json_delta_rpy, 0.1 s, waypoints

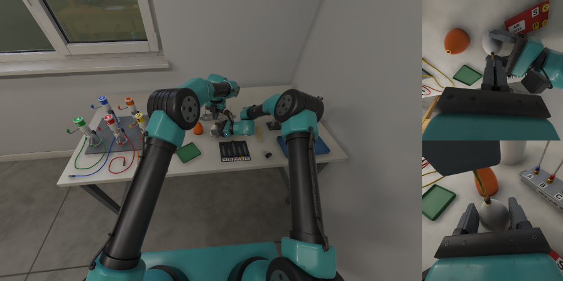R 746 -82 48, 40 85 -34, 91 -42 0, 58. L 747 -81 144, 0 0 -100, -43 -90 0, 3. Camera 48 -6 739, 66 -5 -75, -7 -100 0

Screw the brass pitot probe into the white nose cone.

{"right": {"position": {"x": 0.3, "y": -0.9, "z": 0.5}, "rotation": {"roll": -0.1, "pitch": -0.2, "yaw": 0.3}, "grip": 0.78}, "left": {"position": {"x": -0.2, "y": 0.8, "z": 0.2}, "grip": 0.26}}
